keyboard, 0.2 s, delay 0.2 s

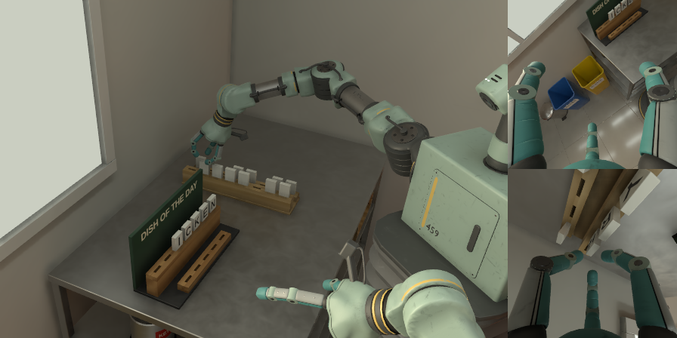R -106 863 1409, -35 92 15, -39 0 -92, 32, tips 0 -24 146, 20 12 147, -21 12 146. L 113 628 558, -58 65 49, 61 -5 79, 142, tips 0 82 147, 71 -41 147, -71 -41 147. Base. Camera 991, 3 54 84, 100 -6 0

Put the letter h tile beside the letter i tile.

R> d1 f15 s1 x4 thumb 0 4 -1 index -3 -2 0 middle 3 -2 0
